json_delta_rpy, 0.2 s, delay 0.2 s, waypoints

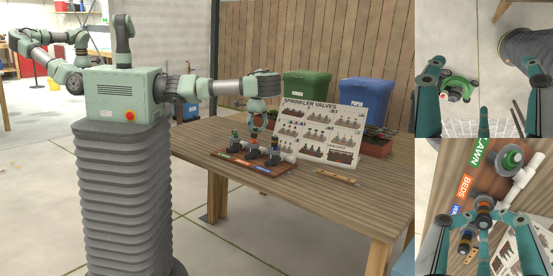R 287 -518 160, -1 0 -100, 84 -54 -1, 25, tips 0 -21 145, 18 10 145, -18 10 145. L 334 385 313, 0 0 -100, 0 -100 0, 142, tips 0 82 147, 71 -41 147, -71 -41 147. Base. Camera -1280 -650 644, 92 21 -32, 23 -97 2

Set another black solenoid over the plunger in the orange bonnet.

{"right": {"position": {"x": 0.3, "y": 0.2, "z": -12.6}, "rotation": {"roll": 0.0, "pitch": 0.0, "yaw": -0.7}, "grip": 0.07, "thumb": {"thumb_x": 0.0, "thumb_y": 19.3, "thumb_z": -10.3}, "index": {"index_x": -25.7, "index_y": -13.9, "index_z": -16.0}, "middle": {"middle_x": 26.0, "middle_y": -16.0, "middle_z": -18.0}}, "left": {"position": {"x": 0.5, "y": -0.3, "z": -0.1}, "rotation": {"roll": 0.0, "pitch": -0.1, "yaw": 0.0}}, "base": {"forward": 0.0, "left": 0.1, "turn_left": 0.0}}
